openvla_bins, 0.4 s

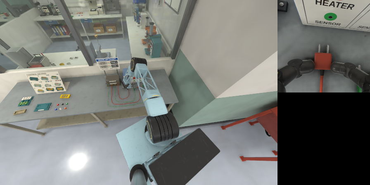R -163 -86 1451, 3 12 99, 98 -17 -1, 29, tips 0 -30 157, 30 114 166, 0 23 158, -30 114 166. Camera 1969, 0 -58 -82

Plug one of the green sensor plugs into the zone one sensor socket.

122 119 101 130 127 110 25 128 130 128 128 125 130 128 127 128 128 125 130
